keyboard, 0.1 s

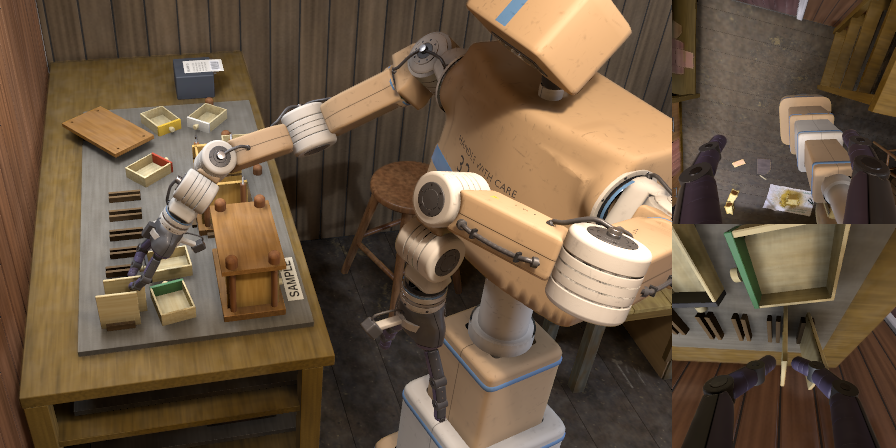R -353 1100 1229, -55 82 -14, 25 0 -97, 17, tips 0 -17 146, 0 16 147. L 148 883 799, 0 100 0, -47 0 88, 126, tips 0 75 146, 0 -74 147. Base. Camera 1205, 3 61 79, 100 -4 0

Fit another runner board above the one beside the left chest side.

R> x2 thumb 0 2 0 index 0 -3 0
